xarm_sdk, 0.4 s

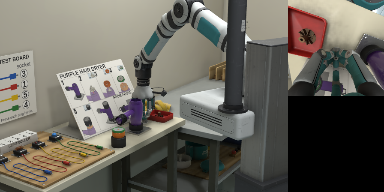R 700 0 33, 0 1 -100, 27 96 1, 10, tips 0 -13 146, 13 -4 146, 8 11 146, -8 10 146, -13 -4 146. Camera -1032 1162 706, 80 -54 -27, -56 -83 0
arm.set_servo_cartesian([700.2, 0.3, 33.1, 179.7, 0.0, 164.4])
arm.set_gripper_position(56)
arm.move_thumb(0.0, -13.2, 146.2)
arm.move_index(12.6, -4.1, 145.9)
arm.move_middle(8.0, 10.7, 145.6)
arm.move_ring(-7.7, 10.5, 145.9)
arm.move_little(-13.2, -4.3, 145.8)

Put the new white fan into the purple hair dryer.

arm.set_servo_cartesian([700.1, 0.5, 100.6, 178.3, 3.4, 164.4])
arm.set_gripper_position(0)
arm.move_thumb(0.0, -3.5, 140.7)
arm.move_index(-1.0, 0.8, 137.7)
arm.move_middle(0.2, 0.0, 138.3)
arm.move_ring(1.1, -1.2, 137.6)
arm.move_little(-0.2, 0.4, 138.5)
